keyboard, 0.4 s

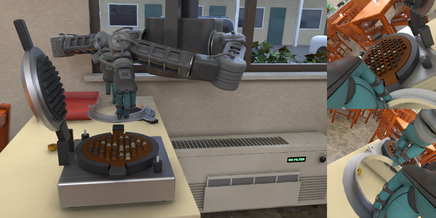R -165 283 1018, 0 100 -1, 28 -1 -96, 0, tips 15 40 124, 23 52 125, 7 52 125, -11 43 56. L -121 282 854, 0 100 -1, -28 1 96, 0, tips 14 -39 124, 25 -49 125, 5 -50 125, -10 -43 56. Base. Camera 1261, 1 29 96, 100 -2 0

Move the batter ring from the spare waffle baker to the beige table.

R> a57 f63 w12 q2 thumb -2 -1 0 index 0 1 0 middle 0 -2 -1 L> a50 f64 w13 q2
